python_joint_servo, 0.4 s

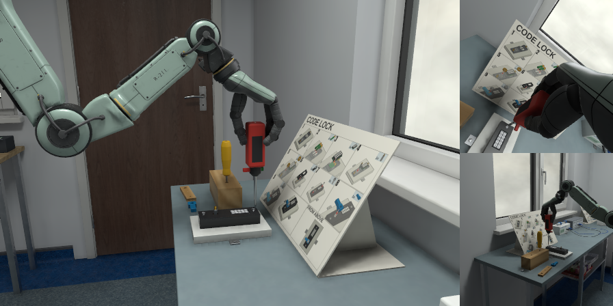R joints 11 18 110 -5 -92 7, 650 -109 235, 1 0 -100, 94 -33 1, 35, tips 20 29 148, 28 83 150, 5 83 150, -16 76 146. Torso joints 720. Base. Camera 193 -800 398, 47 85 -24, 87 -49 -1
arm.servo_j([0.192, 0.322, 1.921, -0.086, -1.598, 0.117])
arm.gripper.move(0.035)
arm.move_thumb(0.020, 0.029, 0.148)
arm.move_index(0.028, 0.083, 0.150)
arm.move_middle(0.005, 0.083, 0.150)
arm.move_ring(-0.016, 0.076, 0.146)
torso.move(0.720)
base.move(0.000, 0.000, 0.000)

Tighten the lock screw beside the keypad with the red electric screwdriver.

arm.servo_j([0.191, 0.313, 1.908, -0.089, -1.582, 0.122])
arm.gripper.move(0.021)
arm.move_thumb(0.024, 0.065, 0.135)
arm.move_index(0.027, 0.057, 0.142)
arm.move_middle(0.006, 0.070, 0.146)
